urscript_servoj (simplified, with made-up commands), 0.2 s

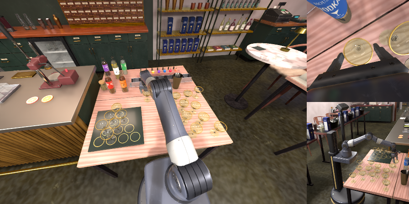R joints -11 73 33 -5 63 24, 750 114 103, 20 -4 -98, -20 -98 0, 94. Torso joints 545. Base. Head -7 48. Camera 21 144 777, 66 -8 -74, -12 -99 0
servoj([-0.1879, 1.2722, 0.5762, -0.0864, 1.0983, 0.4175])
rq_move(38)
set_torso([0.545])
set_base([0.000, 0.000, 0.0000])
set_head([-0.1227, 0.8369])

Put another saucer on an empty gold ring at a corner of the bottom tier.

servoj([-0.1878, 1.2756, 0.5755, -0.0871, 1.0968, 0.4177])
rq_move(45)
set_base([0.000, 0.000, -0.0001])
